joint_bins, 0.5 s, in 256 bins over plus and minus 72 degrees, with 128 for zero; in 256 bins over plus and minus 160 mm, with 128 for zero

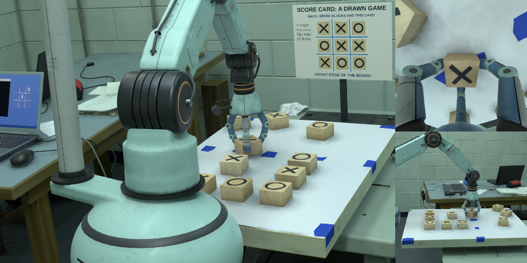R joints -19 51 82 -2 43 -10, 553 196 34, 0 0 -100, 86 52 0, 60, tips 0 -40 146, 34 22 146, -29 17 145. Torso joints 322. Base. Camera -882 -836 657, 73 61 -31, 62 -78 -10

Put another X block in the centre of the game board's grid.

131 111 147 129 126 107 82 128 128 128 129 127 128 128 128 128 128 128 128 128
